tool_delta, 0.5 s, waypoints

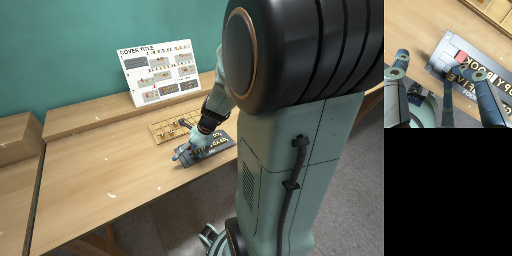R 6 529 412, -26 96 8, 83 18 53, 67, tips 0 -87 145, 16 9 147, -16 9 147. Base. Camera 577, 0 69 72, 100 0 0

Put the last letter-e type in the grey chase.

R500502506500483503485t500501500i498500499m502499498 B500500500
